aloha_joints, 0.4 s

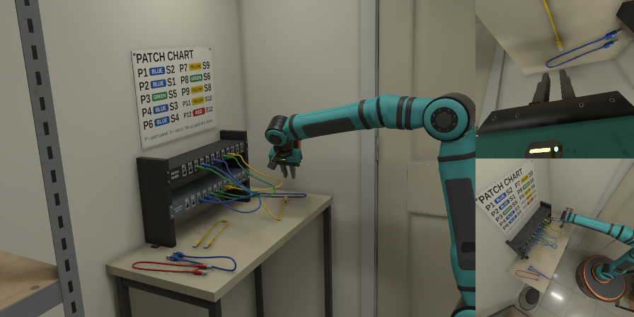R joints -1 5 97 -33 70 88, 749 -105 117, 17 -51 -84, 97 23 6, 20. Camera -175 1374 599, 60 -76 -23, -79 -61 -6
[-0.014, 0.094, 1.685, -0.578, 1.227, 1.530, 0.18]

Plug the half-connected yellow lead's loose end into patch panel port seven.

[0.008, 0.095, 1.867, -0.685, 0.849, 1.652, 0.18]
